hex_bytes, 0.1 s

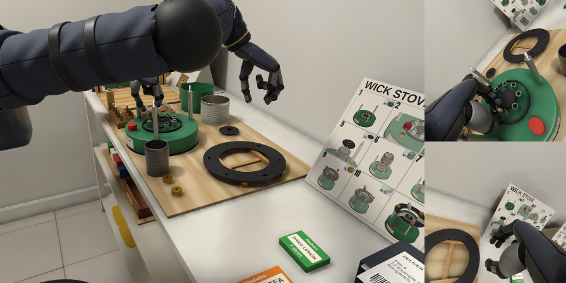R 115 253 770, -1 100 0, 100 1 3, 29, tips 15 24 125, 24 69 125, 6 69 126, -10 40 66, -21 39 60. L -193 363 991, 8 100 0, -99 8 -11, 17, tips 15 -31 124, 24 -63 126, 6 -63 125, -10 -42 60, -22 -40 55. Base. Camera 479, 1 43 90, 100 -2 0

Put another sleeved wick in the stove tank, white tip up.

800800800800800800B248008008008008008008008008008008008008008008007B97DE728800800800D128008008008008008008008008008008008007FC7FC80F800800800
